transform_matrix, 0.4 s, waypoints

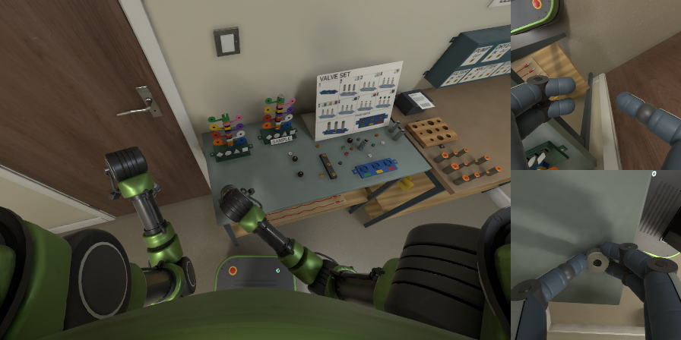R 352 84 798, 0 0 -100, -91 -42 0, 15, tips 0 -17 145, 12 13 147, -12 16 147. L 383 390 914, 0 0 -100, 38 93 0, 38, tips 0 28 129, 12 -27 130, -12 -27 131. Base. Head 0 60. Camera 99 1 1551, 50 0 -87, 0 -100 0
right matrix: 0.421 -0.907 0.000 0.352 -0.907 -0.421 -0.002 0.084 0.002 0.001 -1.000 0.798; gripper: 0.015; thumb: 0.000 -0.017 0.145; index: 0.012 0.013 0.147; middle: -0.012 0.016 0.147
left matrix: -0.927 0.376 0.003 0.383 0.376 0.927 0.000 0.390 -0.003 0.001 -1.000 0.914; gripper: 0.038; thumb: 0.000 0.028 0.129; index: 0.012 -0.027 0.130; middle: -0.012 -0.027 0.131
base: 0.000 0.000 0.000
head: -0.001 1.047

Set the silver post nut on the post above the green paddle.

right matrix: 0.385 -0.923 0.002 0.390 -0.923 -0.385 -0.003 0.089 0.004 -0.001 -1.000 0.842; gripper: 0.000; thumb: 0.000 -0.006 0.141; index: 0.012 0.005 0.143; middle: -0.012 0.007 0.143
left matrix: -0.927 0.376 0.003 0.383 0.376 0.927 -0.001 0.390 -0.003 0.000 -1.000 0.914; middle: -0.012 -0.027 0.130
